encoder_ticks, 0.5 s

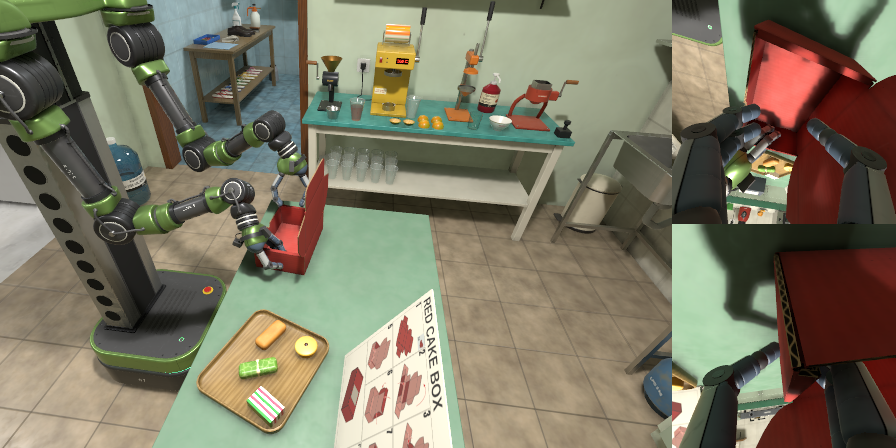R joints -13 7 103 -42 -89 -72, 612 -186 814, 54 6 -84, 0 100 7, 4, tips 0 -11 142, 12 11 145, -12 9 146. L joints -21 24 102 -5 -85 -143, 609 -16 915, 0 -34 -94, 98 17 -6, 51, tips 0 35 145, 12 -34 147, -12 -33 146. Torso joints 547. Base. Camera 832 -905 1534, -7 79 -61, 99 12 4
1902,2131,3225,1565,1032,1232,4,0,-11,142,12,11,145,-12,9,146,1813,2322,3204,1995,1079,418,51,0,35,145,12,-34,147,-12,-33,146,547,0,0,2048

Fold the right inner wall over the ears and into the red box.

1885,2143,3192,1539,996,1299,2,0,-12,142,12,12,145,-12,10,146,1813,2324,3200,1994,1079,420,51,0,35,145,12,-34,147,-12,-33,146,547,0,0,2048
